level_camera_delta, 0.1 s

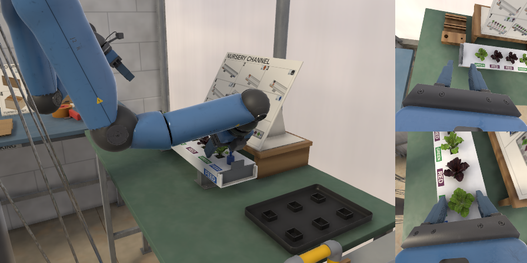R 59 350 850, -31 74 60, 89 0 46, 69. L -279 197 1265, 59 77 25, 40 -1 -92, 38. Base. Camera 1321, -1 33 95, 100 2 0

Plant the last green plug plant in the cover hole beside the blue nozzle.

R500500500500500500506 B500500500
